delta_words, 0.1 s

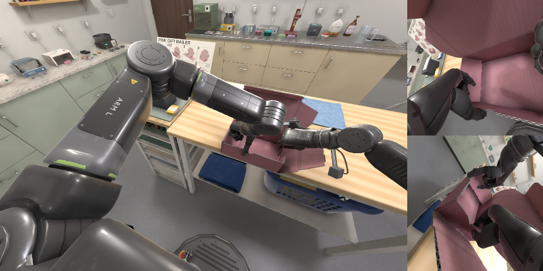R 307 455 352, 8 91 40, -90 -11 42, 0, tips 11 42 120, 17 53 124, 7 45 63, -10 42 56, -22 42 51. L 135 444 357, -14 98 -12, 13 -10 -99, 44, tips 15 -4 125, 15 -84 126, 6 -44 71, -10 -41 63, -22 -39 57. Base. Head 24 44. Camera 1356, -2 73 68, 100 3 0

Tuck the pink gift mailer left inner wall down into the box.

R left 1 down 16 near 2 tipnear 2t507521491i505475487m500500501r500500500l500500500 L left 6 down 2 away 9 tipnear 1 cw 10 close 1t500498500i500496500m500500501r500500501l501500501
